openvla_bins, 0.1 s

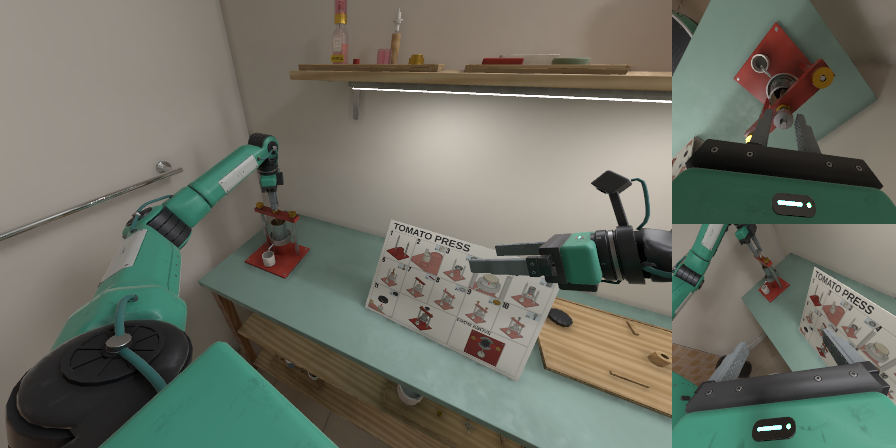R 269 57 385, -59 14 79, 78 -13 61, 110. L -227 -76 825, 0 81 58, -15 -58 80, 34. Base. Camera 656, 0 -81 -58

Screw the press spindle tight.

128 128 128 128 128 128 255 128 128 127 128 128 128 34 128 128 128
